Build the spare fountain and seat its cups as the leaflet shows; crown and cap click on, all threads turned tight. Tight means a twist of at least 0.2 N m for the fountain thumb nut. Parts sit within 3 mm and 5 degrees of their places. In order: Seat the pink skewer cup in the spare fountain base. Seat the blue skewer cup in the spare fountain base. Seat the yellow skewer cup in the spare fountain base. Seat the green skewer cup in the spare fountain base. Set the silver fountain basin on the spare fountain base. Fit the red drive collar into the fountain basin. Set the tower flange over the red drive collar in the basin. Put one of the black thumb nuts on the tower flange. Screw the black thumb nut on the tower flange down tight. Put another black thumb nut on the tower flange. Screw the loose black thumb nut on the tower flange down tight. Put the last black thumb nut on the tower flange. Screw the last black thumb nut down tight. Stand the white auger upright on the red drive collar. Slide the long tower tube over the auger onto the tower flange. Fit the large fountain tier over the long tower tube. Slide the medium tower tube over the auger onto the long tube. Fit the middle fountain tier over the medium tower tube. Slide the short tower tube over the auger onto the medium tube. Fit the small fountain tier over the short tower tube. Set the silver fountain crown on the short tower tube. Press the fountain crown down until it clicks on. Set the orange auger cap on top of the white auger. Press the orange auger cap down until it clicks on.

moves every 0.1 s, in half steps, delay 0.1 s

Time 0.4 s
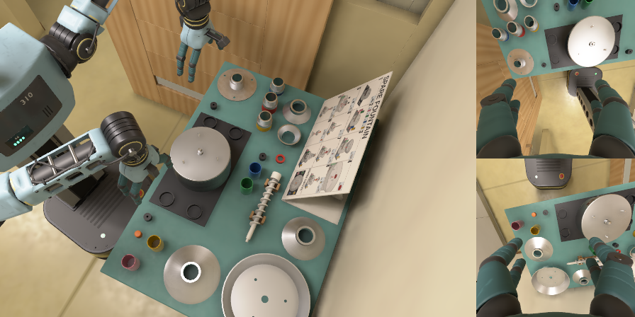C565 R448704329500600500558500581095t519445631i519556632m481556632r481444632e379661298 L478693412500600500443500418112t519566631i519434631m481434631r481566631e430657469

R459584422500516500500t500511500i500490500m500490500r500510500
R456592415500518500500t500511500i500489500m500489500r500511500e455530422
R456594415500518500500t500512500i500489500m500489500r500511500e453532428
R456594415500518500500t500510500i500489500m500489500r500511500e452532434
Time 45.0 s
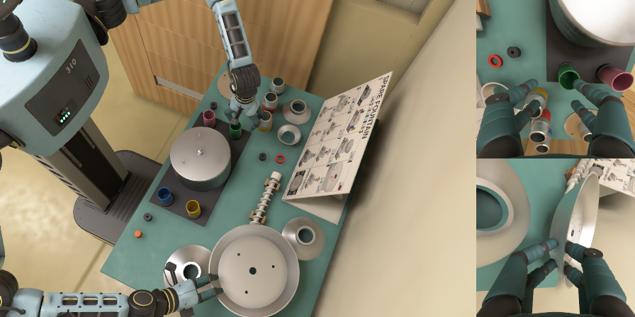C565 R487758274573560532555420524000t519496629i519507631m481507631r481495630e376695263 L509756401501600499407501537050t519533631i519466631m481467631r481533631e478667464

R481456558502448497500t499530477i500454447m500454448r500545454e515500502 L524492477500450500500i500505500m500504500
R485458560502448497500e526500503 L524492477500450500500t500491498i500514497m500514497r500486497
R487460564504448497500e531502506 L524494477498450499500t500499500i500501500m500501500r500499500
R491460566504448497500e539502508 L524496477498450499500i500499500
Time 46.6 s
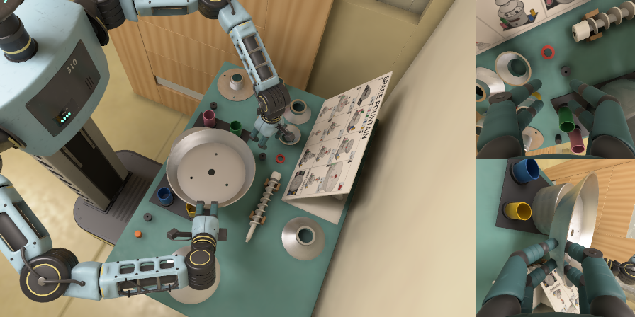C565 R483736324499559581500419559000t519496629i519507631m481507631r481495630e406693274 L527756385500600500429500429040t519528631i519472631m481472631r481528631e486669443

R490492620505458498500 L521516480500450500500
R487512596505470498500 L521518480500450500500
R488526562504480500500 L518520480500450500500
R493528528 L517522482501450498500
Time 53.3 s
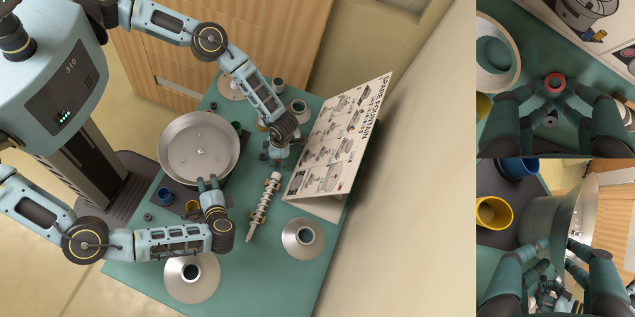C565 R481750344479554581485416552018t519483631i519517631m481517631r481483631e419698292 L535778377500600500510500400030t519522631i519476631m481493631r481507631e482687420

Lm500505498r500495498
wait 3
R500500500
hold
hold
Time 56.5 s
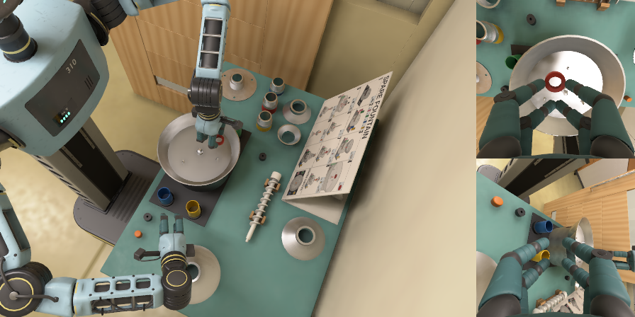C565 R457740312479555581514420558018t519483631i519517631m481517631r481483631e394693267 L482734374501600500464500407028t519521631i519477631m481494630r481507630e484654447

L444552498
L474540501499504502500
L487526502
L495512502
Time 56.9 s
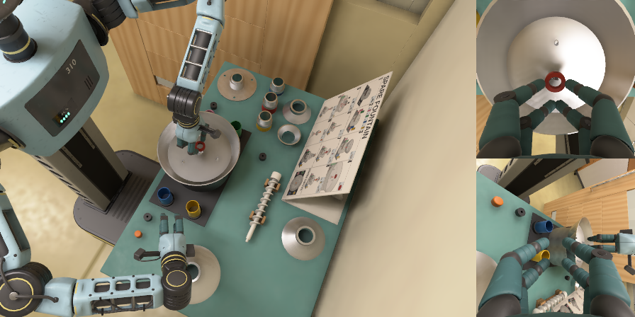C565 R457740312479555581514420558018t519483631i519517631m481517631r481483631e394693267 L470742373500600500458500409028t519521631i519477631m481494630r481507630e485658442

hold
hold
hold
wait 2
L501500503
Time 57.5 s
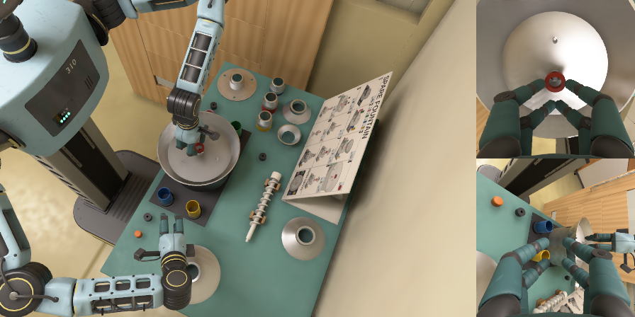C565 R457740312479555581514420558018t519483631i519517631m481517631r481483631e394693267 L469743373500600500458500409028t519521631i519477631m481494630r481507630e485659442

L501502503
hold
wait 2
L499504502499500497500
L499510502
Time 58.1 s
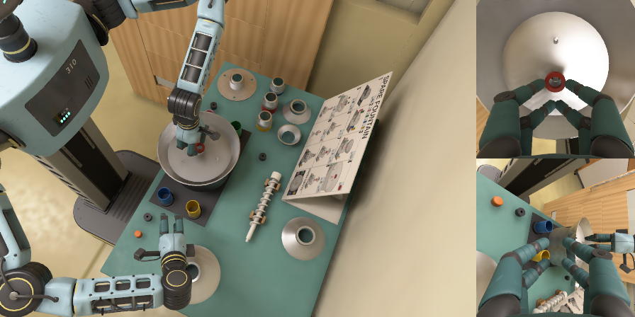C565 R457740312479555581514420558018t519483631i519517631m481517631r481483631e394693267 L470744373500600500458500409028t519521631i519477631m481494630r481507630e485659442

L499518502497500498500
L499522502
L499526502
L499526502
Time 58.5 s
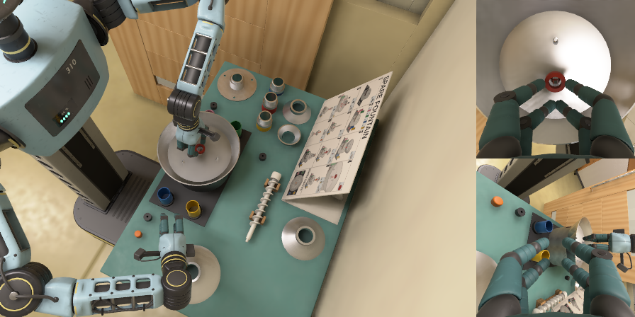C565 R457740312479555581514420558018t519483631i519517631m481517631r481483631e394693267 L470746373501600499458499409028t519521631i519477631m481494630r481507630e486660442

L497522501
L497516501e501502489
L497510501
hold
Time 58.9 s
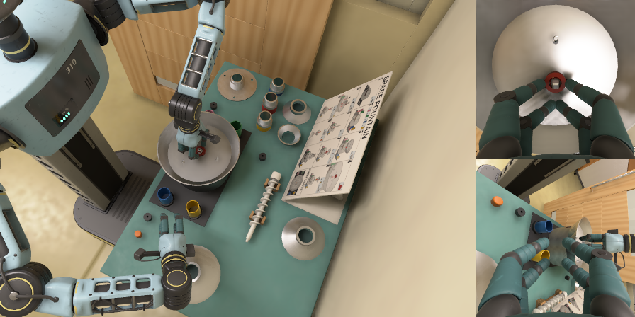C565 R457740312479555581514420558018t519483631i519517631m481517631r481483631e394693267 L470750373501600498458499409028t519521631i519477631m481494630r481507630e486662441

hold
L499500502
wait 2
Lt500498499i500503499m500502499r500498499
Lt500499500i500499500m500501500r500501500
Lt500502500i500498500m500498500r500502500
Lt500504500i500496500m500496500r500504500
Lt500510500i500490500m500484500r500515500
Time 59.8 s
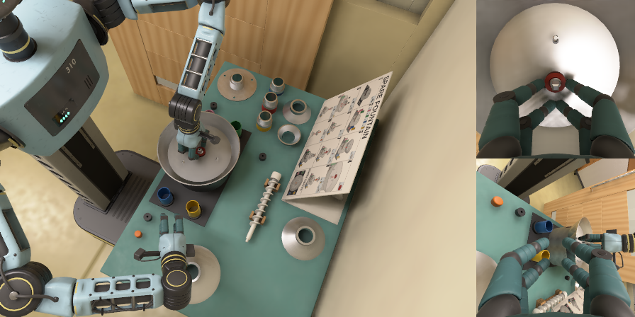C565 R457740312479555581514420558018t519483631i519517631m481517631r481483631e394692267 L470751373501600498458499409029t519522631i519476631m481493631r481508631e486661441

Li500489500m500481501r500518501
Lt500503500i500490500m500483501
Lt500498500i500495500m500487500r500509500
Li500503500m500490500
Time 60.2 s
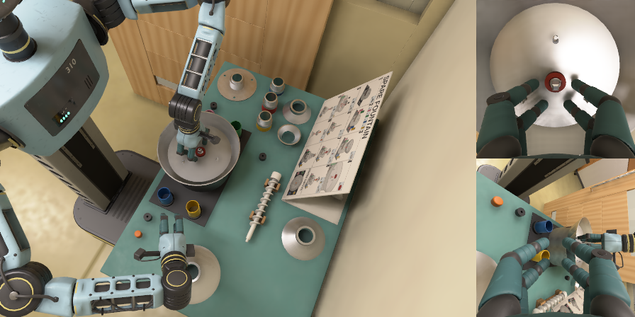C565 R457740312479555581514420558018t519483631i519517631m481517631r481483631e394692267 L470751373501600498458499409047t519530631i519467631m481478631r481523631e486661441

Li500507500m500492500
Li500507500
Li500505500
Li500503500
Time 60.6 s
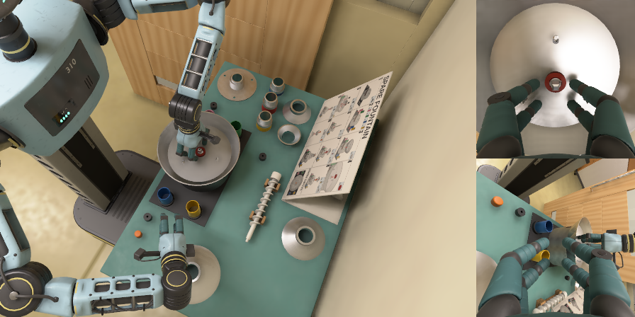C565 R457740312479555581514420558018t519483631i519517631m481517631r481483631e394692267 L470751373501600498458499409041t519528631i519470631m481470631r481527631e486661441

Li500503500m500499500
L499496502t500506500i500495500m500493500r500507500
L499476502t500508500i500491500m500491500r500509500
L501450507500496500500m500494500
L506422522500490500500t500504500m500499500
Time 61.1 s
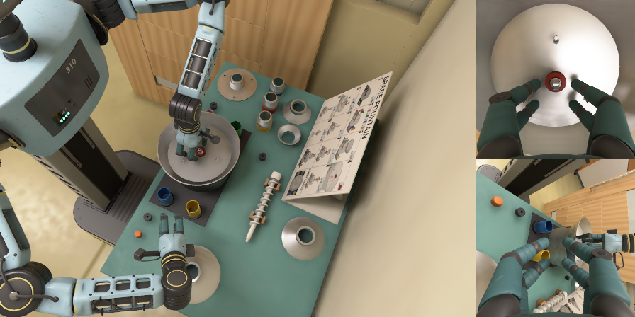C565 R457740312479555581514420558018t519483631i519517631m481517631r481483631e394692267 L470750373501600498458499409046t519532631i519469631m481464631r481531631e486661441

L517406544500484500500i500498500m500502500
L528412573500478500500
L537432597502474501500
L545458615502470501500
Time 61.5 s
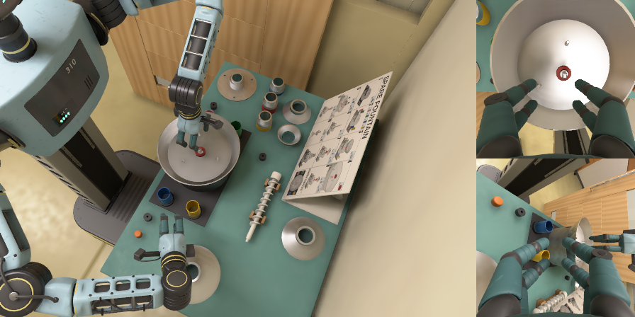C565 R457740312479554581514419558018t519483631i519517631m481517631r481483631e394692267 L472736379501600498465498407055t519536631i519464631m481463631r481536631e483655451

L549480624502468501500
L549498629502468501500
L551510630503468502500
L549522629504468500500
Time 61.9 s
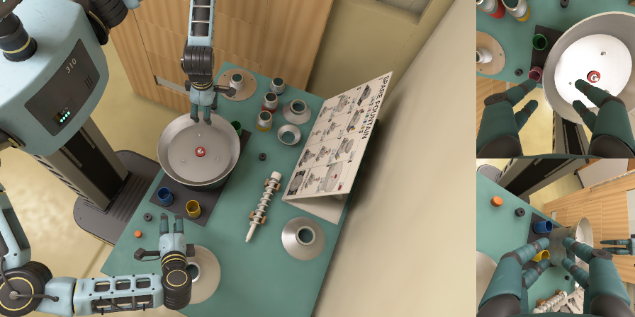C565 R457740312479555581514420558018t519483631i519517631m481517631r481483631e394692267 L480731398501600498481498402055t519536631i519464631m481464631r481536631e472658473

L550530627504468500500
L549540626503468499500
L547546625503466499500
L546552622503466499500
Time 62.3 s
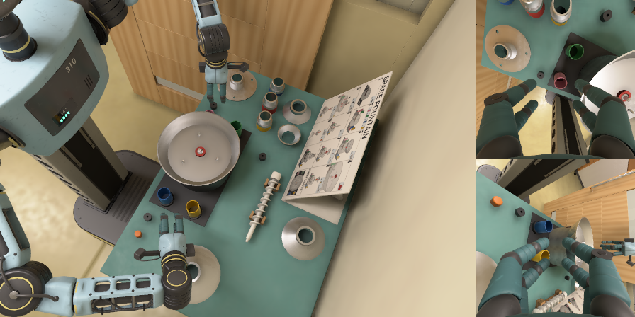C565 R457740312479555581514420558018t519483631i519517631m481517631r481483631e394692267 L489735418500600499499499400055t519536631i519464631m481464631r481536631e458665487

L545558620503468499500
L544566617503468499500
L542572613503468499500
L540584605503470499500
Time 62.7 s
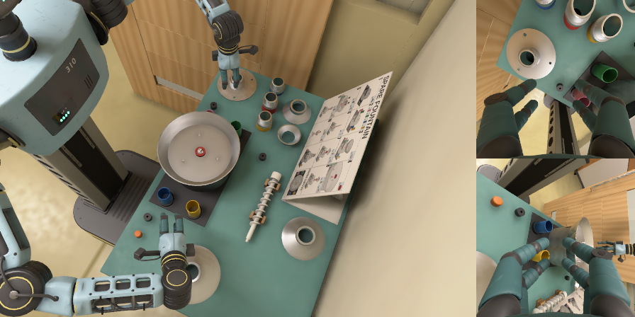C565 R457740312479555581514420558018t519483631i519517631m481517631r481483631e394692267 L497745437500600499517499402055t519536631i519464631m481464631r481536631e448669493

L533592592503474499500
L523584566503482499500
L512570539
L505546519
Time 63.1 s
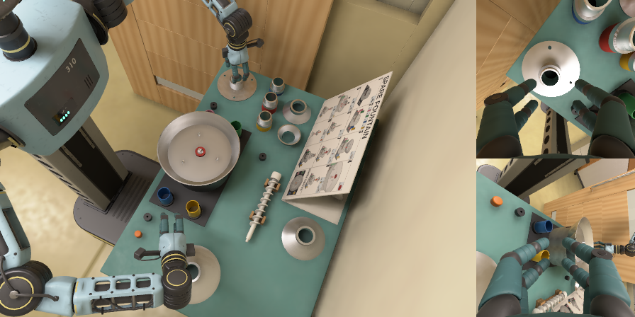C565 R457740312479555581514420558018t519483631i519517631m481517631r481483631e394692267 L502759452499600499532500405055t519536631i519464631m481464631r481536631e447670494

L501528507502498497500
L498512503501498498500
hold
hold
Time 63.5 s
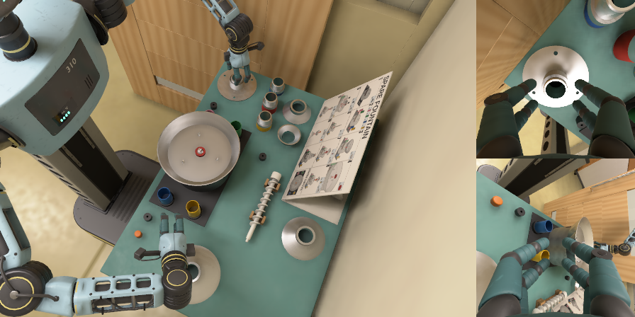C565 R457740312479555581514420558018t519483631i519517631m481517631r481483631e394692267 L504765455500600500534500406055t519536631i519464631m481464631r481536631e450670492

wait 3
L497498498
L497498496
hold
hold
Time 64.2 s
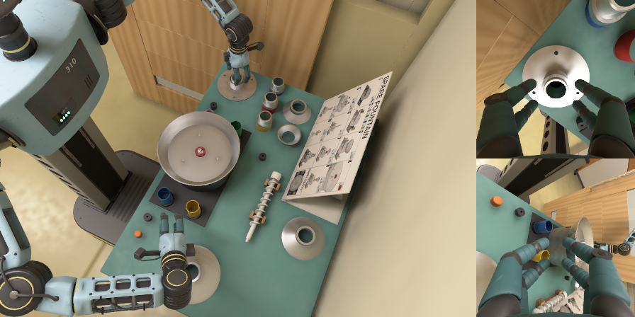C565 R457740312479555581514420558018t519483631i519517631m481517631r481483631e394692267 L503765455500600500534500406055t519536631i519464631m481464631r481536631e450670492

hold
L496520500
L495542497501500498500
L495550497
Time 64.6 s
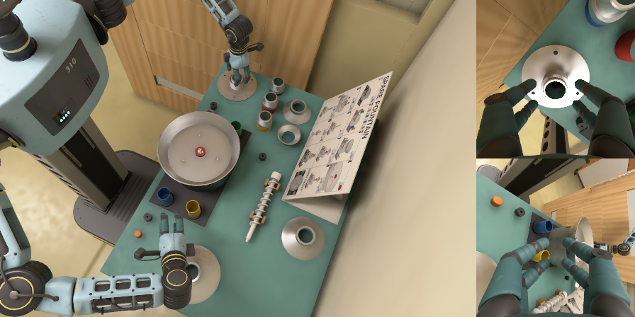C565 R457740312479555581514420558018t519483631i519517631m481517631r481483631e394692267 L503767454500600500534500406055t519536631i519464631m481464631r481536631e450670492

L497544498
L498526499
hold
hold
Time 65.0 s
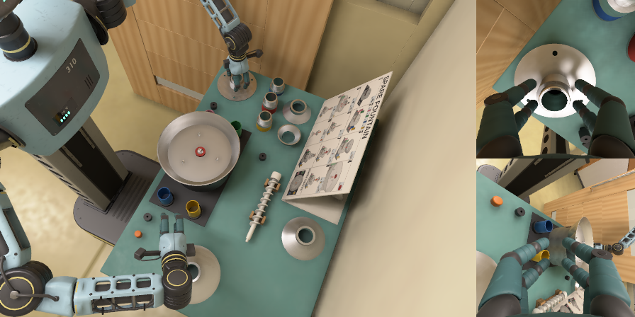C565 R457740312479555581514420558018t519483631i519517631m481517631r481483631e394692267 L503774454500600501534500406055t519536631i519464631m481464631r481536631e455670489

Lt500494500i500506500m500506500r500494500
Lt500488500i500512500m500512500r500488500
Lt500488500i500512500m500512500r500488500
Li500511500m500512500r500489500
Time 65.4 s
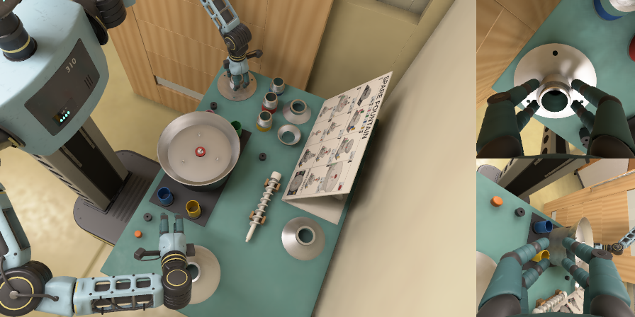C565 R457740312479555581514420558018t519483631i519517631m481517631r481483631e394692267 L503774454501600501534500406042t519528631i519470631m481470631r481529631e455670489

Lt500494498i500511497m500509498r500491498
Lt500486495i500523492m500521493r500479493
Lt500482493i500529488m500527489r500473489
Li500527489m500526490
hold
Lr500475490
hold
L497498501
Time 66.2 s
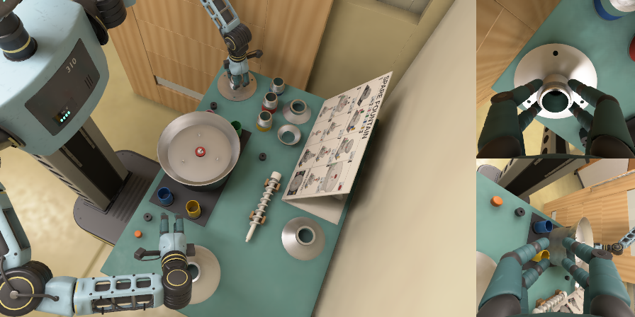C565 R457740312479555581514420558018t519483631i519517631m481517631r481483631e394692267 L503774454500600501534500406035t519525630i519474631m481474631r481525631e455670489

hold
R494504503499500497500t500492500i500508500m500508500r500492500 L497484501
R485510510494498490500 L497460498500502500500
R477518517489498482500 L497424494500506500500
R470524520483496472500 L493390487500514500500
R469526519479494468500 L489368478500520500500t499483494i500529488m500527489r500473488
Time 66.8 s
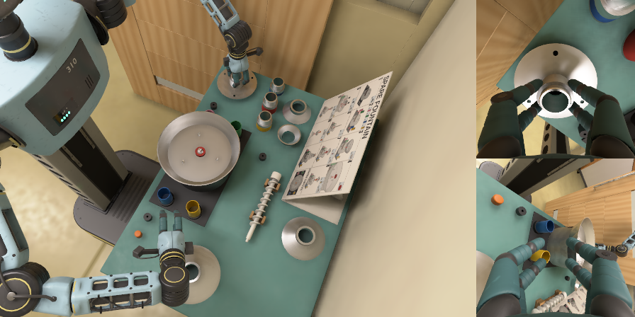C565 R456741314481558579510421560032t519476631i519524631m481524631r481476631e392693266 L503769454500600500533500406034t519525630i519474631m481474631r481525631e452670491

R469524519478492465500 L484360463500526500500t499480493i500532486m500531487r500469486
R469526519476490466500 L479366444500530500500t499478491i500536483m500534484r500466483
R470526520476490466500 L471376424500532500500t499477491i500537482m500536483r500465483
R470526520475488467500 L466394405500532500500
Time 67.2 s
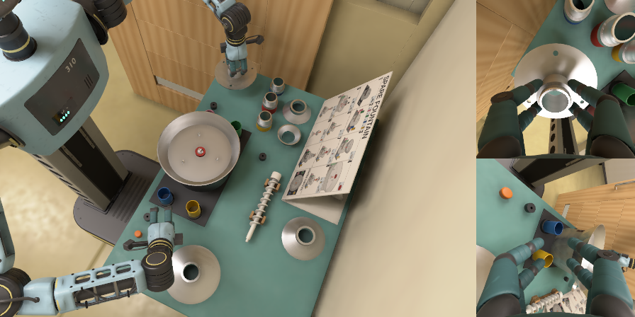C565 R451746317489570571494428569034t519475631i519525631m481525631r481475631e384692263 L501748449501600500521500402034t519525630i519474631m481474631r481525631e444669495

R470526520475488467500 L460412388500532500500m500536482
R470524520474486469500e472486489 L455432376501532503500
R469526522474486469500 L451452367501532503500
R472526521471486470500 L448468363499532502500
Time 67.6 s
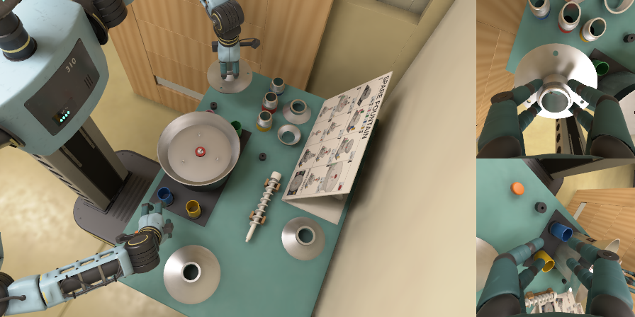C565 R447751320499580559476442578034t519475631i519525631m481525631r481475631e378690261 L496732432501600500503500400034t519524630i519474631m481474631r481524631e449668493

R472526521471486470500 L446482359500532500500
R472526521470486472500 L445492357500532500500
R472528521471484474500 L445500357499532502500
R472528521470484476500 L445504357497532501500e594482381
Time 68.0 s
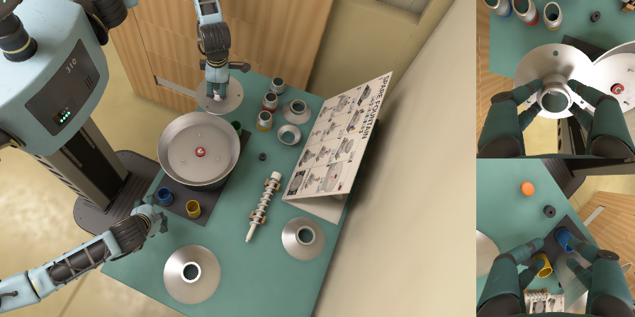C565 R443755323509589546461461584034t519475631i519525631m481525631r481475631e374689260 L488729410501600501485501401034t519524630i519474631m481474631r481524631e465665482

R472530521468484475500 L445508357497532501500
R472532521468484475500 L446518359497532501500
R475536520467482477500 L447532362497528501500
R479540518471484482500 L455544385497522501500
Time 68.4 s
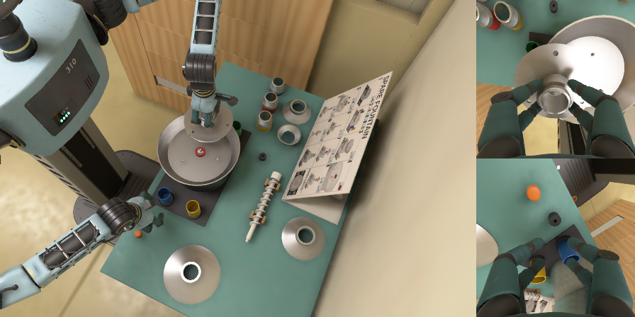C565 R439761326518594530450482585034t519475631i519525631m481525631r481475631e373691261 L480730387501600501468501405034t519524630i519474631m481474631r481524631e480662462

R485540514478490486500 L468550422497514501500
R491534509486494492500 L481546460
R495524504 L489534482
R495514504497498498500 L494520494498502499500
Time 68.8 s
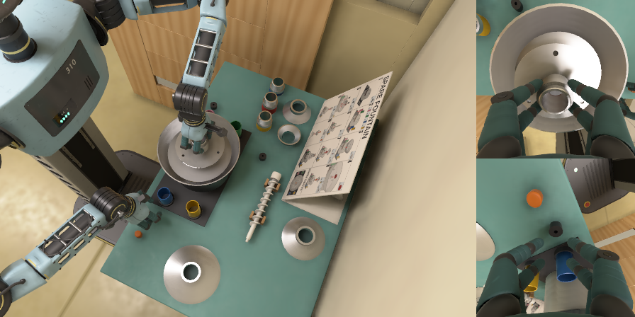C565 R437767328525595519443498582034t519475631i519525631m481525631r481475631e374695263 L474737372501600501459501409034t519524630i519474631m481474631r481524631e485665445

hold
hold
hold
hold
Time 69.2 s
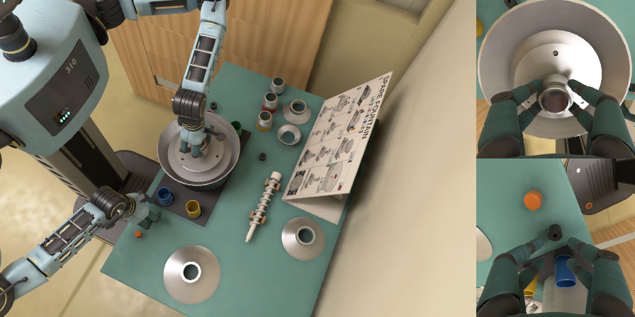C565 R436769328525595518442500582034t519475631i519525631m481525631r481475631e374696263 L474740371501600500458500409034t519524630i519474631m481474631r481524631e486667444

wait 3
L499498502
hold
hold
R500514500 L498504503502500501500
R500528500 L498512503
R500532500 L498522503
R497528501 L498528503502500501500e501504489
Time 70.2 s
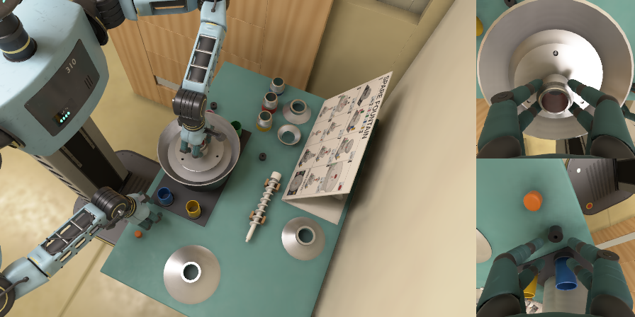C565 R436771328525595518442500582034t519475631i519525631m481525631r481475631e374697263 L474741371500600501458501409034t519524630i519474631m481474631r481524631e486667444

R497518501 L499528502e501504489
L499522502e500508491
R499502502 Le500506496
hold
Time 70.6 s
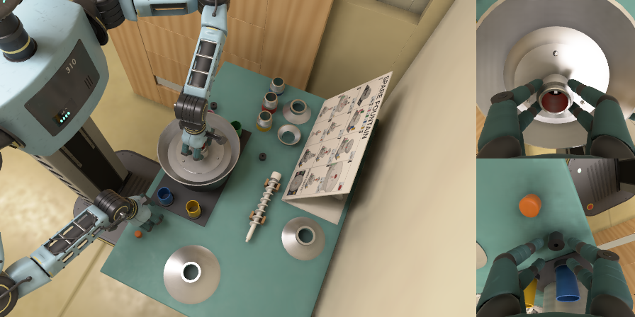C565 R436775328525595518442500582034t519475631i519525631m481525631r481475631e374698264 L474746371500600502458501409034t519524630i519474631m481474631r481524631e486668443

hold
hold
hold
Rt500505500i500494500m500495500r500505500 L497500501t500489497i500520493m500520493r500481493
Lt500501500i500501500m500501500r500501500
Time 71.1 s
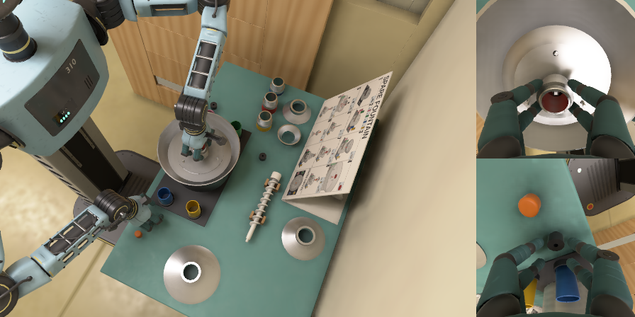C565 R436775328525595518442500582034t519475631i519525631m481525631r481475631e374698264 L474747371500600502458501409034t519524630i519474631m481474631r481524631e486669443

Rt500505500m500495500r500505500 Lt500502500i500498500m500498500r500502500
Rt500505500i500494500m500495500r500505500 Lt500504500i500496500m500496500r500504500
Rt500505500i500495500m500495500r500505500 Lt500508500i500492500m500492500r500508500
Rt500501500i500498500m500499500r500501500 Lt499509501i500492500m500492500r500509500
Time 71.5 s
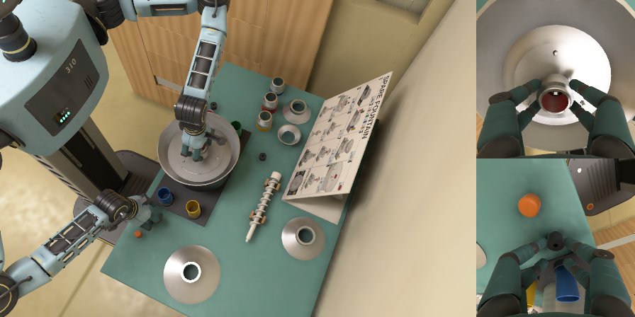C565 R436775328525595518442500582022t519481631i519519632m481519631r481481631e374698264 L474747371500600501458501409041t519528630i519471631m481471631r481528631e486669443

Rt500505498i500491496m500493497r500507497 Lt499506501i500494500m500494500r500507500
Rt500509496i500484493m500487494r500514494 Li500498500m500498500r500503500
Rt500513494i500480491m500483492r500518492
Rt500512495m500487494r500513494
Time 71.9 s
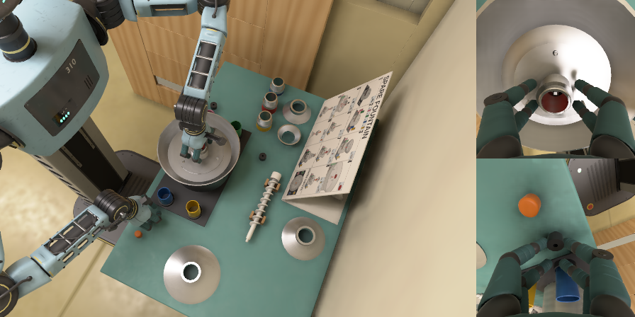C565 R436775328525595518442500582019t519482631i519517631m481510628r481490628e374698264 L474747371500600501458501409055t518535631i519465631m481465631r481535631e486669442

Rt500513495i500480492m500492497r500508497
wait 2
R499476502500502500500 L499474502
R501450503 L500450504
R507414504500508500500 L502428522496488500500
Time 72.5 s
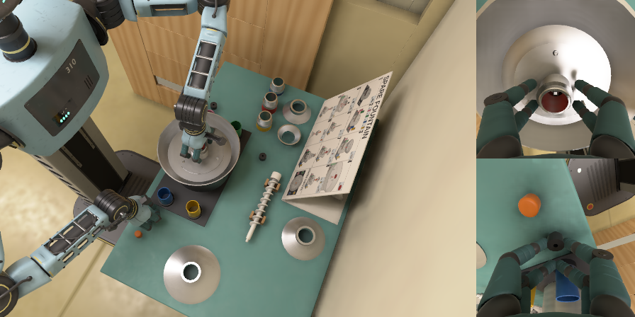C565 R436774328525595518442500582019t519483630i519517631m481506627r481494627e374698264 L474746371500600501458501409055t518535631i519465631m481465631r481535631e486668443

R517390507500512500500 L503422543493474501500
R534378512500518500500 L506436559489462503500
R548378520500522500500 L507456568488456505500t500494500i500506500m500506500r500494500
R556380531500522500500e579484510 L508476571489454508500t500498500i500503500m500503500r500497500
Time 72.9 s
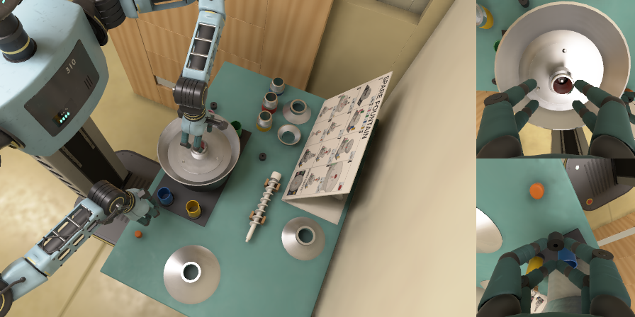C565 R439758329526595517447500585019t519483630i519517631m481506627r481494627e376694262 L475734376500600498468498405055t518535631i519465631m481465631r481535631e484664452

R557382541500522500500e595486519 L509486569489454508500t500494499i500510499m500510499r500490499
R560392552500524500500e610488532 L510490568489454508500t500495500i500505500m500505500r500495500
R568406563500524500500 L510494568488454509500i500505500m500505500
R582432571500524500500 L512496569488454509500t500496500i500503500m500503500r500497500
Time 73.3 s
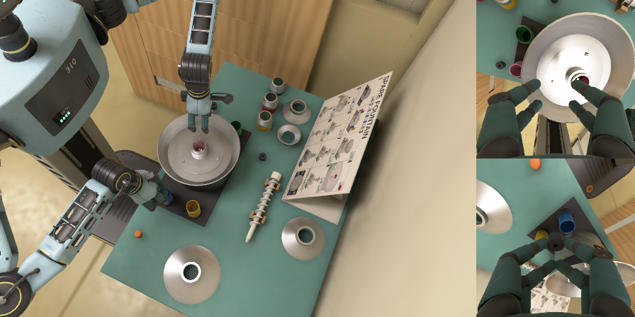C565 R449739334528595513459500591019t519483630i519517631m481506627r481494627e390692265 L476731387498599490494490401042t518530631i519472631m481472631r481528630e476664468

R595454576500524500500 L514498570490454510500t500496499i500507499m500507499r500493499
R605476578500524500500 L514502570489454512500t500498500i500502500m500501500r500498500
R610492578501524498500 L512506569489454512500t500495499i500507499m500507499r500494499
R611504576499524497500 L510510568490456513500t500500501i500499501m500498501r500502501
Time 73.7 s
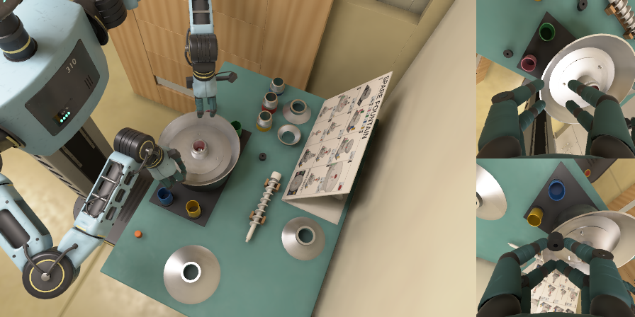C565 R464730346529595509472500596019t519483630i519517631m481506627r481494627e410691276 L479731398495598482521484404032t518525630i519476631m481477630r481524630e465666482

R609512575499524497500 L506514567490456513500
R606528573499522497500 L502520565489456515500
R596542566501518498500 L499526564491454516500i500498500
R569552548502512497500 L499534559490454517500
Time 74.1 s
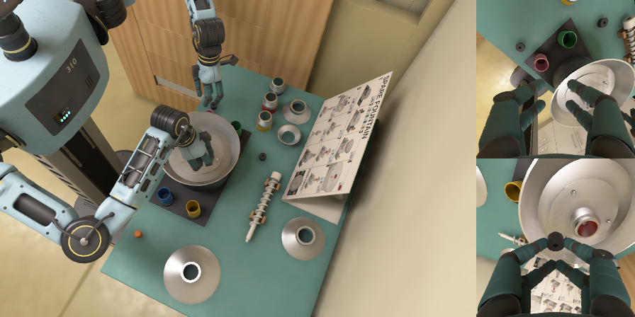C565 R482732359529596504485500599019t519483630i519517631m481506627r481494627e424691293 L480733409493596474546480413032t518525631i519476631m481476631r481525631e451668492

R541552525500508496500 L498540552490456517500
R516542509 L500548546492456518500
R504528500 L499552538492456518500
L499556534492458518500
